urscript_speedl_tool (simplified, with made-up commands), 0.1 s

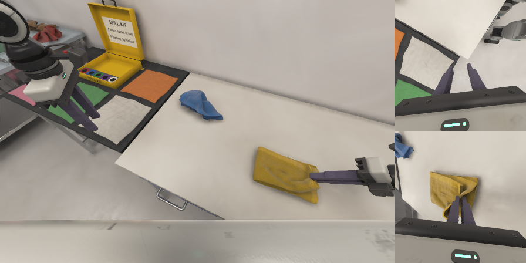R 418 503 159, -54 80 25, 73 59 -33, 7. L -321 337 281, 0 100 0, 24 0 -97, 42. Base. Head 0 54. Camera 1350, 0 81 58, 100 0 0

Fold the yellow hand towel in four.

right: speedl(in_tool([-0.001, 0.030, 0.036, 0.10, -0.01, 0.01]), a=5)
right: rq_move(245)
left: speedl(in_tool([0.000, 0.000, 0.000, 0.00, 0.00, 0.00]), a=5)
left: rq_move(172)
set_base([0.000, 0.000, 0.00])
set_head([0.00, 0.00])
